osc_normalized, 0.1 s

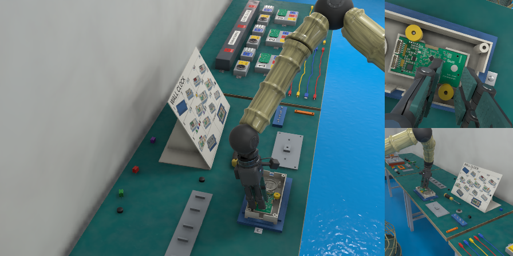R 577 -2 57, -25 -5 -97, -21 98 1, 26. Base. Camera 227 1042 1105, 40 -71 -58, -87 -49 0

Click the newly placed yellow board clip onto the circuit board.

[-0.014, -0.002, 0.013, 0.000, 0.000, 0.000, 0.54, 0.000, 0.000, 0.000]
